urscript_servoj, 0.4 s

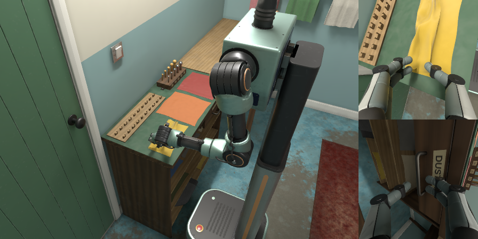R joints -34 30 61 -8 24 37, 247 -484 735, 76 1 -65, 65 0 76, 30, tips 0 -24 145, 12 23 147, -12 23 147. L joints -16 -8 102 25 -63 -4, 416 91 856, 41 -46 -79, -91 -21 -35, 24, tips 0 22 145, 12 -20 146, -12 -20 147. Torso joints 861. Base. Camera -90 890 1828, 33 -68 -66, -89 -45 1
servoj([-0.5925, 0.5155, 1.0611, -0.1417, 0.4205, 0.6387]) # right
rq_move(194) # right
set_thumb([0.000, -0.024, 0.145]) # right
set_index([0.012, 0.023, 0.147]) # right
set_middle([-0.012, 0.023, 0.147]) # right
servoj([-0.2859, -0.1312, 1.7723, 0.4364, -1.0925, -0.0725]) # left
rq_move(206) # left
set_thumb([0.000, 0.022, 0.145]) # left
set_index([0.012, -0.020, 0.146]) # left
set_middle([-0.012, -0.020, 0.147]) # left
set_torso([0.861])
set_base([0.000, 0.000, 0.0000])

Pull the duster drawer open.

servoj([-0.4707, 0.4802, 0.9266, -0.2535, 0.4527, 0.6935]) # right
rq_move(195) # right
rq_move(205) # left
set_index([0.012, -0.021, 0.147]) # left
set_base([0.000, 0.000, -0.0004])
